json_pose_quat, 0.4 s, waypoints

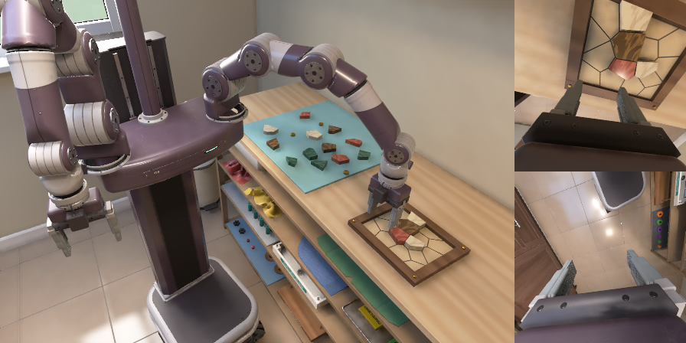R 244 -307 1066, 0 1 -100, 26 96 1, 94. L 530 368 941, 1 1 -100, 100 -6 0, 63. Base. Camera 887 -334 1645, -64 48 -60, 61 79 -2
{"right": {"position": [0.244, -0.307, 1.066], "rotation": [0.001, 0.134, 0.991, 0.006], "gripper": 0.094}, "left": {"position": [0.530, 0.368, 0.941], "rotation": [0.001, -0.728, -0.686, -0.004], "gripper": 0.063}, "base": [0.000, 0.000, 0.000]}

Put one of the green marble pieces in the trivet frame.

{"right": {"position": [0.248, -0.301, 1.067], "rotation": [-0.001, 0.133, 0.991, 0.002]}, "left": {"position": [0.534, 0.374, 0.937], "rotation": [0.000, -0.728, -0.686, 0.000]}, "base": [0.001, 0.002, 0.000]}
